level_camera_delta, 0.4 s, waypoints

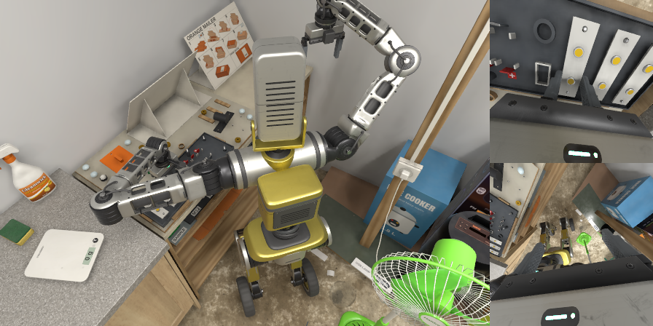R 223 650 966, 0 100 0, 96 0 27, 110. L -360 1040 749, -1 100 0, -56 0 -83, 35. Base. Camera 1088, -4 78 62, 100 6 0

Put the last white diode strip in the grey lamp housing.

R500500500 L500506500500500500465
